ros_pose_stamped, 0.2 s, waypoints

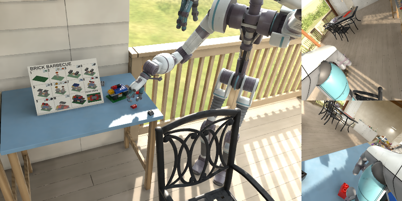R 523 -501 828, 24 -6 -97, 95 -20 25, 22, tips 24 28 133, 25 88 135, 9 54 93. L 684 -127 1478, 0 0 -100, -100 0 0, 119, tips 21 14 152, 30 -130 154, 6 -130 154. Base. Camera 1707 310 1803, -72 -41 -56, -53 84 7
right_pose: {position: {x: 0.5229, y: -0.5011, z: 0.8280}, orientation: {x: 0.771, y: 0.625, z: 0.073, w: 0.100}}
right_gripper: {position: 0.0221}
right_thumb: {thumb_x: 0.0242, thumb_y: 0.0284, thumb_z: 0.1332}
right_index: {index_x: 0.0249, index_y: 0.0878, index_z: 0.1354}
right_middle: {middle_x: 0.0089, middle_y: 0.0540, middle_z: 0.0926}
left_pose: {position: {x: 0.6836, y: -0.1270, z: 1.4778}, orientation: {x: 0.707, y: -0.707, z: 0.002, w: 0.002}}
left_gripper: {position: 0.1190}
left_thumb: {thumb_x: 0.0214, thumb_y: 0.0135, thumb_z: 0.1519}
left_index: {index_x: 0.0299, index_y: -0.1296, index_z: 0.1536}
left_middle: {middle_x: 0.0058, middle_y: -0.1301, middle_z: 0.1545}
base: {forward: 0.0000, left: 0.0000, turn_left: 0.000}

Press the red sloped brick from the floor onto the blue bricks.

right_pose: {position: {x: 0.5228, y: -0.5016, z: 0.8230}, orientation: {x: 0.771, y: 0.625, z: 0.073, w: 0.100}}
right_thumb: {thumb_x: 0.0239, thumb_y: 0.0288, thumb_z: 0.1328}
right_index: {index_x: 0.0248, index_y: 0.0880, index_z: 0.1355}
right_middle: {middle_x: 0.0090, middle_y: 0.0540, middle_z: 0.0927}
left_pose: {position: {x: 0.6834, y: -0.1272, z: 1.4779}, orientation: {x: 0.707, y: -0.707, z: 0.002, w: 0.001}}
base: {forward: 0.0001, left: -0.0001, turn_left: 0.000}
